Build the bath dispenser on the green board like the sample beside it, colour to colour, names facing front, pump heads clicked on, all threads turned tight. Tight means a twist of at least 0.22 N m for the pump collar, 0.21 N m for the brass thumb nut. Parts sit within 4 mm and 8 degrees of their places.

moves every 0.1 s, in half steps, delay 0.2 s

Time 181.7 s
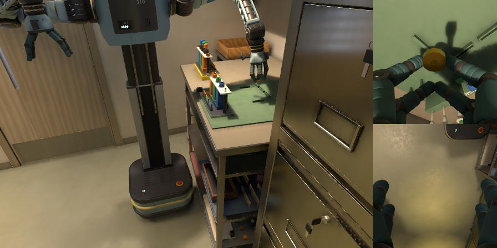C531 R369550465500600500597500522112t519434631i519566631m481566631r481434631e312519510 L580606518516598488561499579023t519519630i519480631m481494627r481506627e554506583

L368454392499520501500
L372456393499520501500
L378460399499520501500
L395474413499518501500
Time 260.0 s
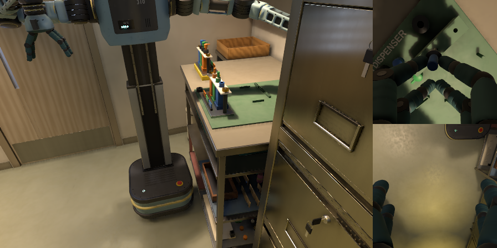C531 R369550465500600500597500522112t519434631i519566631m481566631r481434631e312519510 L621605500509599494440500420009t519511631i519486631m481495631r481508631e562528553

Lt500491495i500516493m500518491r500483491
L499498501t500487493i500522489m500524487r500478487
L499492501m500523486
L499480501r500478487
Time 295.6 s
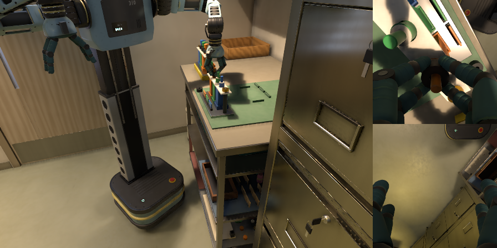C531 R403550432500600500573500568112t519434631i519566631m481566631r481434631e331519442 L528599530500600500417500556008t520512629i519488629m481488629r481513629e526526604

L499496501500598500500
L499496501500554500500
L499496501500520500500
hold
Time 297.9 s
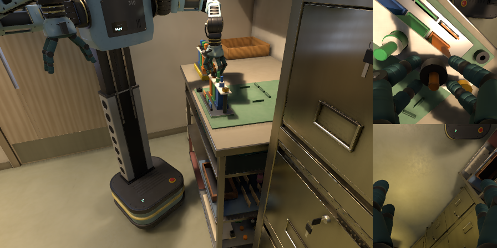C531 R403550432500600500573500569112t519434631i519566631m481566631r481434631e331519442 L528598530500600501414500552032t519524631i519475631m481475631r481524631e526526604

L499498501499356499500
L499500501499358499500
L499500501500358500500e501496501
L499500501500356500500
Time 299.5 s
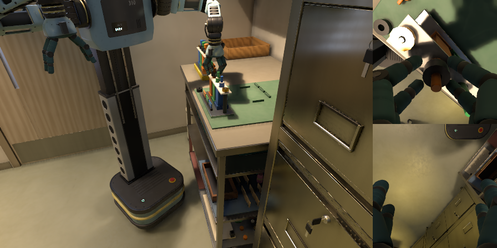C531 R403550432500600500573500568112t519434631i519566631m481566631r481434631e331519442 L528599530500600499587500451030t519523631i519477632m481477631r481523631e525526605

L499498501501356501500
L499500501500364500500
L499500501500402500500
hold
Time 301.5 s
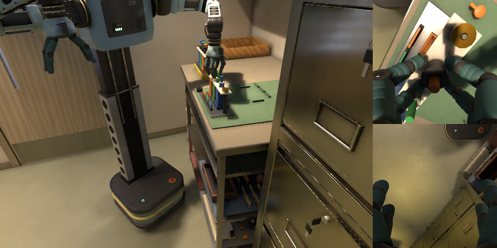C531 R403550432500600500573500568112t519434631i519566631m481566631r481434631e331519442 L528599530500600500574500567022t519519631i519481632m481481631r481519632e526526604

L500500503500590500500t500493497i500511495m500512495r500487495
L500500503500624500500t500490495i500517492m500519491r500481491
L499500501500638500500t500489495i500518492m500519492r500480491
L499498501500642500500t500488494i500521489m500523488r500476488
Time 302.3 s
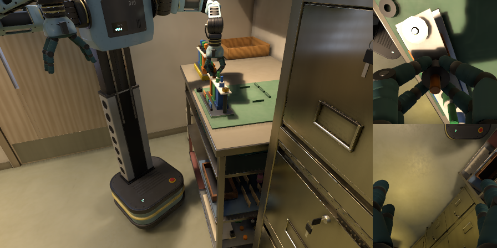C531 R403550432500600500573500569112t519434631i519566631m481566631r481434631e331519442 L528599530500600500593500464007t519512629i519489629m481486630r481515630e526527605

L497498500500644500500
L497498500500644500500
L497498500500644500500
L497498503500644500500
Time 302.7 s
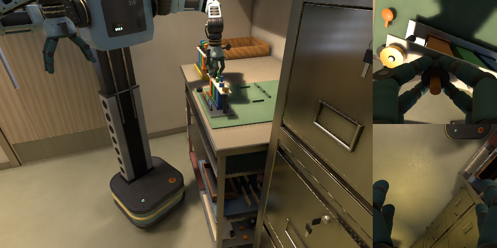C531 R403550432500600500573500569112t519434631i519566631m481566631r481434631e331519442 L528599530500600500538500407007t519512629i519489629m481486630r481514630e526526604

L496498501500644500500
L496498501500642500500
L496498501500644500500
L497496503499644501500e501496499
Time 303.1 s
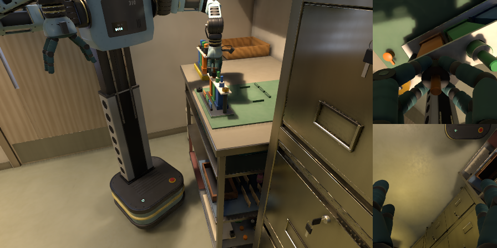C531 R403550432500600500573500568112t519434631i519566631m481566631r481434631e331519442 L528600530500600500458500409007t519512629i519489629m481486630r481514630e526526604

L497496503499644501500
L497498503499644501500
L497498503500644500500
L497498503500644500500
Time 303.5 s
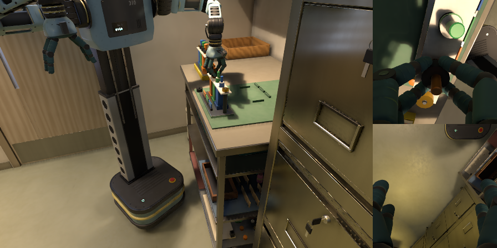C531 R403550432500600500573500568112t519434631i519566631m481566631r481434631e331519442 L528600530500600500405500468007t519512629i519489629m481486630r481514630e526526604

L497498503500644500500
L497498503500642500500
L497498503500644500500
L497498503500644500500e503492500
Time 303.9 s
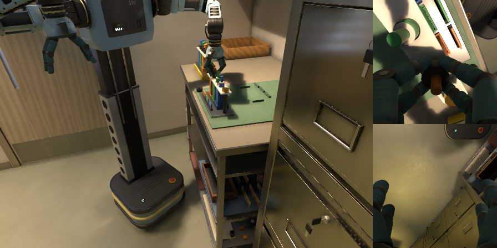C531 R403550432500600500573500568112t519434631i519566631m481566631r481434631e331519442 L528600530500600501412500548007t519512629i519489629m481486630r481514630e526526604

L497498503500636500500
L497496503500598500500
hold
hold
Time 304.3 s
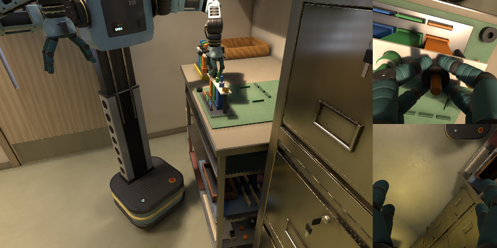C531 R403550432500600500573500569112t519434631i519566631m481566631r481434631e331519442 L528600530501600500472500596007t519512629i519489629m481486630r481514630e526525604

hold
Lt499490496i500518491m500520490r500478489
Lt499489495i500520489m500523488r500476487
Lt499490496i500518491m500520490r500478489
L500496503t499498499i500507497m500509496r500490495
Lt499508502i500493501m500496500r500504500
Lt499511502i500488502m500491501r500508501
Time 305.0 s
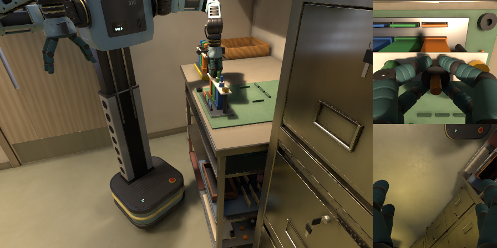C531 R403550432500600500573500569112t519434631i519566631m481566631r481434631e331519442 L528600530501600500487500599007t519512629i519489629m481486630r481514630e526525604

L500498503500476500500t499511502i500488502m500490501r500509501
L500500503500434500500i500489502r500508501
L499500501500394500500t500502500i500496500m500497500r500503500
L500500500500370500500
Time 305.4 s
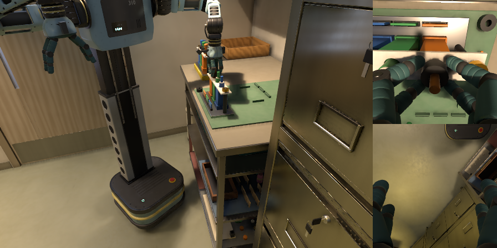C531 R403550432500600500573500569112t519434631i519566631m481566631r481434631e331519442 L528599530501600500481500598028t518523631i519478631m481478631r481522631e526525604

L499498501500360500500i500501500m500501500
L499500501500358500500i500501500
L497500503500358500500
L499500501500358500500
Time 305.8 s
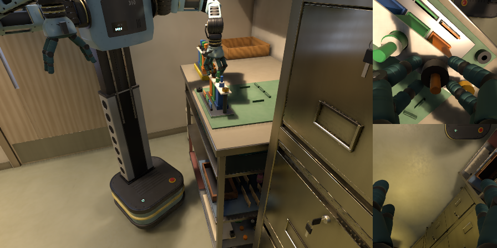C531 R403550432500600500573500569112t519434631i519566631m481566631r481434631e331519442 L528599530500600501421500561031t518524631i519476631m481477631r481523631e526526604

L499498501500358500500
L499498501499358499500
L499498501499358499500
L499500501500358500500
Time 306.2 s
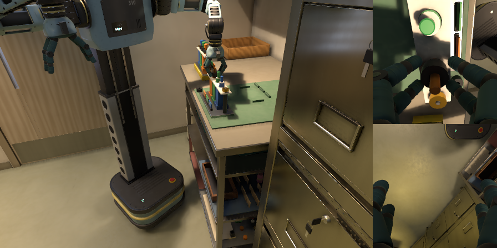C531 R403550432500600500573500568112t519434631i519566631m481566631r481434631e331519442 L528599530499600501401500485031t518524631i519476631m481477631r481523631e526526604

L499498501500358500500e503494500
L499500501500358500500
L499498501500358500500
L499500501500358500500
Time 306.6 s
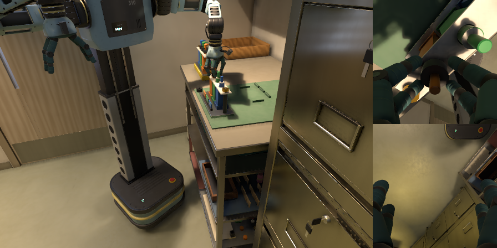C531 R403550432500600500573500569112t519434631i519566631m481566631r481434631e331519442 L528600530499600500443500418031t518524631i519476631m481477631r481523631e526526604

L499500501500358500500
L499500501500358500500
L499498501500358500500
L497498503500358500500
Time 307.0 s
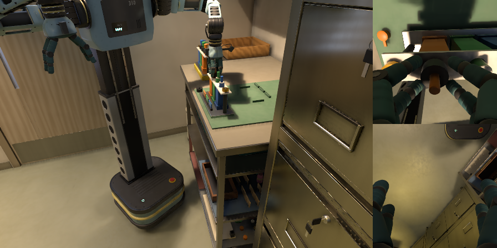C531 R403550432500600500573500569112t519434631i519566631m481566631r481434631e331519442 L528600530499600500520500402031t518524631i519476631m481477631r481523631e526526604

L499498501500358500500
L499500501500358500500
L499500501500358500500
L499500501500358500500
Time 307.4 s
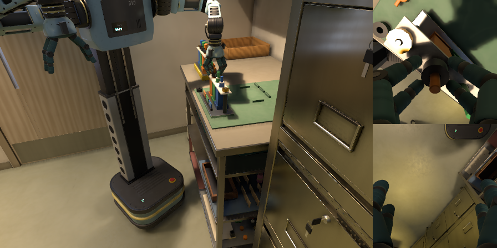C531 R403550432500600500573500568112t519434631i519566631m481566631r481434631e331519442 L528599530500600499585500447031t518524631i519476631m481477631r481523631e526526605

L499500501500358500500
L499500501500358500500e504496493
L499498501500382500500
L499498501500424500500
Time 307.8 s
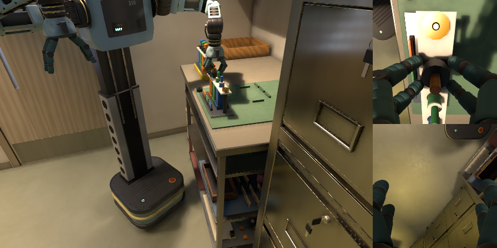C531 R403550432500600500573500568112t519434631i519566631m481566631r481434631e331519442 L528600530501600499597500525031t518524631i519476631m481477631r481523631e525527605

hold
hold
hold
hold
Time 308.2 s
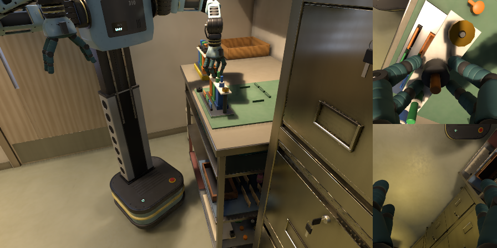C531 R403550432500600500573500569112t519434631i519566631m481566631r481434631e331519442 L528599530501600500577500564031t518524631i519476631m481477631r481523631e526526604

Lt500495500i500505500m500504500r500494500
Lt500490500r500490500
Lt500493500i500505500m500504500r500495500
L499500501500508500500t500496500i500505500m500504500r500495500
L499500501500542500500t500501500i500505500m500504500r500497500
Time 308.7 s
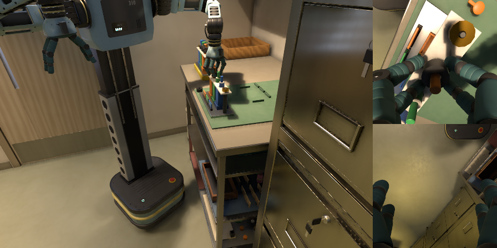C531 R403550432500600500573500568112t519434631i519566631m481566631r481434631e331519442 L528599530501600500577500564021t518518631i519480631m481480631r481518631e526526604

L499500501500582500500i500505500m500504500
L499498501500612500500t500499500i500501500m500501500r500499500
L499498501500626500500t500492498i500510496m500509497r500489496
L499498501500630500500t500486494i500520490m500518491r500479490
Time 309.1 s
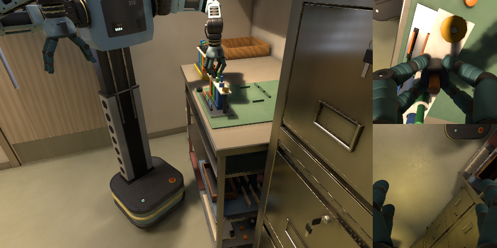C531 R403550432500600500573500568112t519434631i519566631m481566631r481434631e331519442 L528600530500600500591500541017t518517631i519484631m481484631r481516631e526526604

L499500501500632500500t500483492i500527486m500525487r500473486
L499498501500632500500m500523488r500475487
L499498501500632500500t500486494
L499496501500632500500
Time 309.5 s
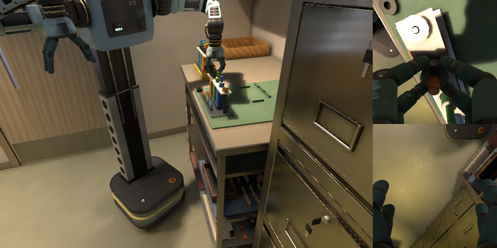C531 R403550432500600500573500569112t519434631i519566631m481566631r481434631e331519442 L528600530500600500595500469010t519512629i519486630m481487629r481513630e526526604

L499496501500632500500
L499496501499632499500r500476487
L499496501499632499500
L500496503499632499500e501492499
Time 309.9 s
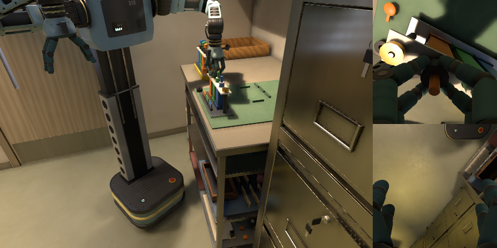C531 R403550432500600500573500568112t519434631i519566631m481566631r481434631e331519442 L528600530499600500548500412010t520512629i519486630m481488629r481513630e526526604

L499496501500628500500
L499496501500608500500
L499496501500584500500
L499496501500568500500
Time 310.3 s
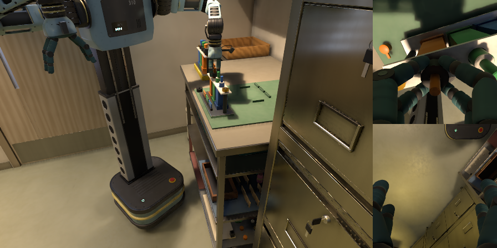C531 R403550432500600500573500568112t519434631i519566631m481566631r481434631e331519442 L528600530500600500476500403010t520512629i519486630m481488629r481513630e526526604

L499496501500560500500t499492497i501518491m501513494r501483492
L499496501500558500500i501518492
L499496501500558500500i501518492
L499496501500558500500i501518492
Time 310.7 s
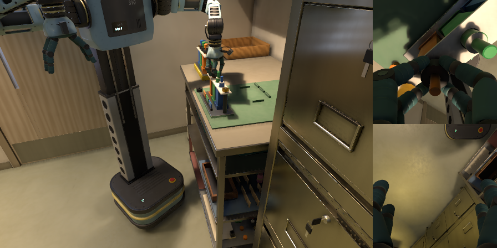C531 R403550432500600500573500569112t519434631i519566631m481566631r481434631e331519442 L528600530500600500440500420010t520512630i519486630m481488629r481513630e526526604

L499496501500558500500
L499496501500558500500i501518492m501512495r501484493
L499496501500556500500
L499496501500556500500
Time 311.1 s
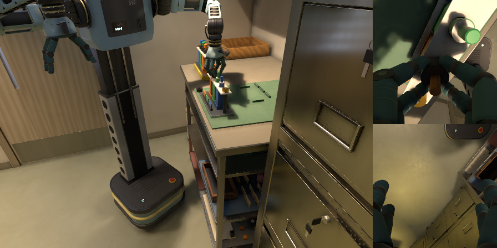C531 R403550432500600500573500568112t519434631i519566631m481566631r481434631e331519442 L528600530500600500417500444011t519513630i519486630m481488629r481513630e526526604

L499496501500556500500
L499496501500558500500
L499496501500558500500
L499496501500558500500t499492497i501517492m501512495r501484493
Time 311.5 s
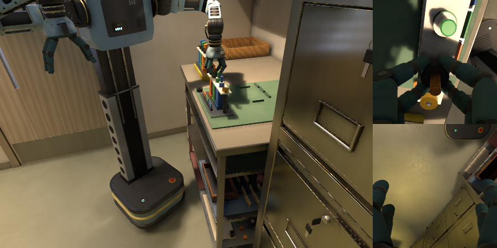C531 R403550432500600500573500569112t519434631i519566631m481566631r481434631e331519442 L528600530500600500404500474011t519513630i519486630m481488630r481513630e526526604

L499496501500558500500i501517492m501512495r501484493
L499496501500558500500i501517493m501512495r501484493
L499496501500558500500i501517493m501512495r501484493
L499496501500558500500i501517493m501512495r501484493
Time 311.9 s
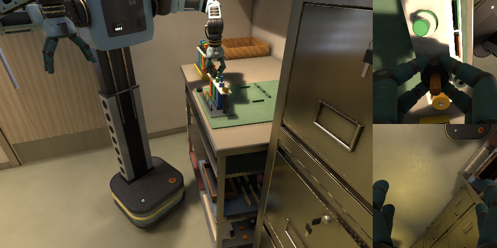C531 R403550432500600500573500569112t519434631i519566631m481566631r481434631e331519442 L528600530500600500400500507011t519513630i519485630m481488630r481513630e526526604

L499496501500558500500i501517492m501512495r501484493
L499496501500556500500i502517492m502512495r502485493
L499496501500556500500i502517492m502512495r502485493
L499496501500556500500i502517493m502512495r502485493
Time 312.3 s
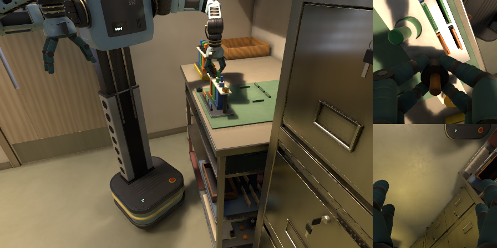C531 R403550432500600500573500568112t519434631i519566631m481566631r481434631e331519442 L528600530500600500408500539011t519513630i519485630m481487630r481513630e526526604

L499496501500558500500i502517493m502511495r502485493
L497496503500558500500i502517493m502511495r502485493
L497496503500558500500i502517492m502511495r502485493
L497496503500558500500t498493497i502517492m502511495r502485493
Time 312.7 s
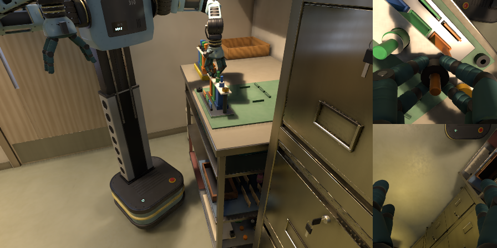C531 R403550432500600500573500568112t519434631i519566631m481566631r481434631e331519442 L528600530500600500425500566011t519513630i519485631m481487630r481513630e526526604

L499496501500558500500i502517492m502511495r502485493
L499496501500558500500i502517492m502512495r502485493e504492496
L499494501500558500500t499492497i502517492m502512495r502484493
L499494501500558500500t499491496i502518492m502513494r502484492
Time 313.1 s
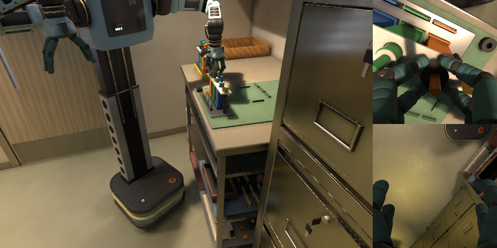C531 R403550432500600500573500568112t519434631i519566631m481566631r481434631e331519442 L528600530500600500451500587012t519513630i519485630m481487630r481513630e526526604

L499494501500554500500i502518492m502513494r502483492
L499494501500538500500i502518492m502513494r502483492
Li502518492m502514494r502483493
Lt499489496i502521490m502516493r502481491
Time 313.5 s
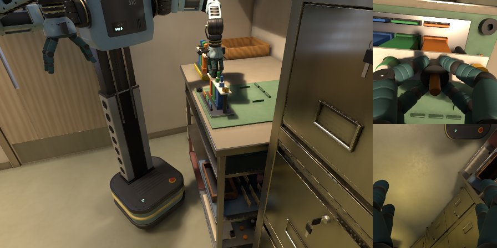C531 R403550432500600500573500568112t519434631i519566631m481566631r481434631e331519442 L528600530500600500484500599011t519513630i519485630m481487630r481513630e526525604

Lt499487495i502524488m502519491r502478489
Lt499486493i502526486m502521489r502476487
Lt499486494i502525487m502520490r502477488
Lt499493498i501513495m501510496r501488495
L496494501t500501500i500499500m500499500r500501500
Lt500502500i500498500m500498500r500503500
Lt500504500i500496500m500496500r500504500
L496496501500478500500t500507500i500494500m500493500r500507500
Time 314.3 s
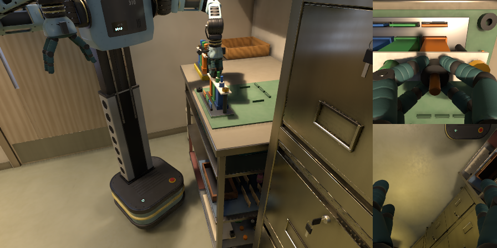C531 R403550432500600500573500568112t519434631i519566631m481566631r481434631e331519442 L528600530500600500486500599012t519513630i519485631m481487630r481514631e526525604

L496498501500440500500t500509500i500493500m500491500r500508500
L499500501501402499500i500495500m500492501
L499500501501378499500t500503501i500498500m500496501r500503500
L500500503500370500500m500499501
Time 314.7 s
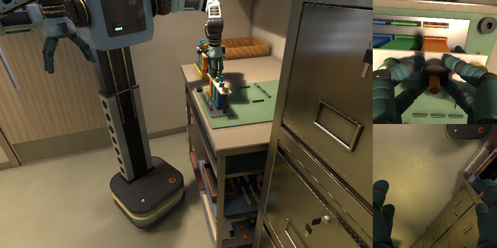C531 R403550432500600500573500569112t519434631i519566631m481566631r481434631e331519442 L528600530500600500476500597025t519520630i519479631m481480630r481520631e526525604

L500500503500368500500
L500500503500370500500
L499498501500370500500
L499498501499370499500
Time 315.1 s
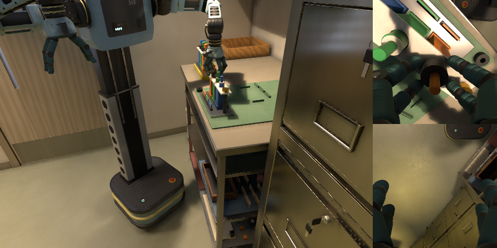C531 R403550432500600500573500569112t519434631i519566631m481566631r481434631e331519442 L528600530500600501418499558030t519523631i519477631m481477631r481523631e526526604

L499498501499368499500
L499500501500368500500
L497500503500368500500
L499500501500392500500
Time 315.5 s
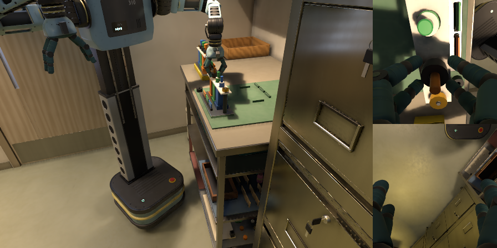C531 R403550432500600500573500568112t519434631i519566631m481566631r481434631e331519442 L528600530500600500401500487030t519523631i519477631m481477631r481523631e526526604

L499498501500432500500
hold
L499498501500490500500
hold
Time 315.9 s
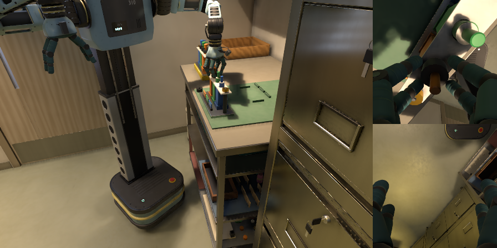C531 R403550432500600500573500568112t519434631i519566631m481566631r481434631e331519442 L528600530499600500428500430030t519523631i519477631m481477631r481523631e526526604

hold
hold
Lt500494500i500505500m500506500r500494500
Lr500490500
Lt500494500m500506500r500495500
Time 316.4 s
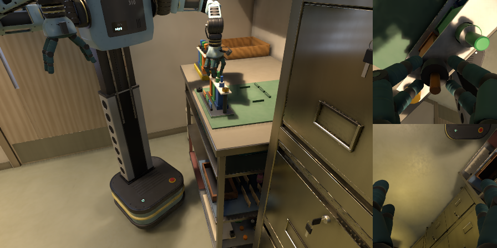C531 R403550432500600500573500569112t519434631i519566631m481566631r481434631e331519442 L528600530499600500431500427030t519523631i519477631m481477631r481523631e526526604

L499500501500504500500t500494500i500505500m500506500r500495500
L499500501500518500500i500505500r500497500
L499500501500536500500i500505500
L499500501500548500500t500494497i500509497m500510496r500491497e504494496
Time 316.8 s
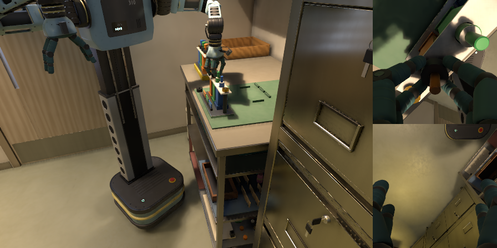C531 R403550432500600500573500568112t519434631i519566631m481566631r481434631e331519442 L528600530499600500431500428019t519517631i519482631m481483631r481516631e526526604

L499500501500554500500t499488494i500517492m500518491r500482492
L499498501500556500500t499489495m500517492r500483492
L499498501500556500500t499493497i500512495m500511495r500488495
L499498501500556500500t499495498i500510496m500509496r500490496
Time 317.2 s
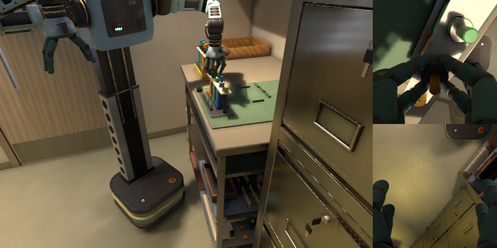C531 R403550432500600500573500569112t519434631i519566631m481566631r481434631e331519442 L528600530499600500416500445012t519513630i519484631m481487631r481514631e526526604

L499498501500556500500t499492497i500514494m500512495r500487494
L499498501500556500500t499491496i500517492m500515493r500483492
L499498501500556500500t499489495i500520491m500517492r500481491
L497496503499546499500m500516493
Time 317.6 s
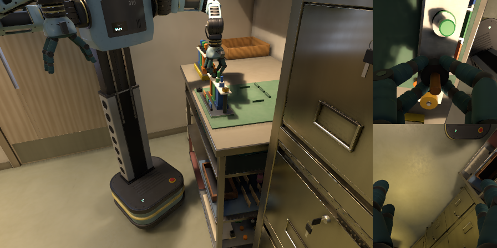C531 R403550432500600500573500569112t519434631i519566631m481566631r481434631e331519442 L528600530499600501403500474012t519513630i519484630m481488630r481513630e526526604

L496496501499534499500i500518492m500516492r500483492
L499498501500498500500
hold
hold
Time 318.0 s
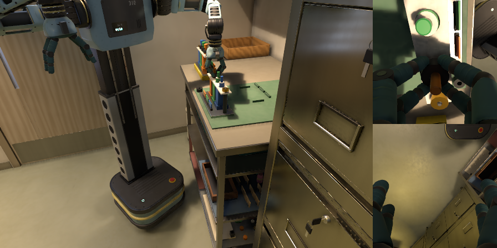C531 R403550432500600500573500569112t519434631i519566631m481566631r481434631e331519442 L528600530500600500400500502009t521510629i519485630m481491629r481512630e526526604

hold
hold
L497498500500514500500
L497498500500524500500t498491496i500516493m500514493
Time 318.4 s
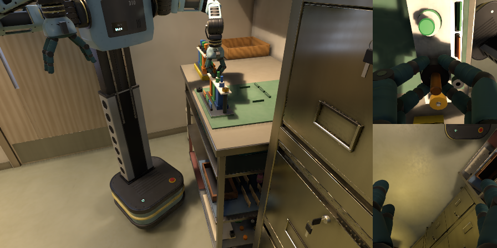C531 R403550432500600500573500568112t519434631i519566631m481566631r481434631e331519442 L528600530500600501400500495009t521511629i519486630m481490629r481512630e526526604

L497498500500524500500
L499498501500516500500t498492497m500513494r500485493
hold
Lt497493497i500515493m500511494r500486493
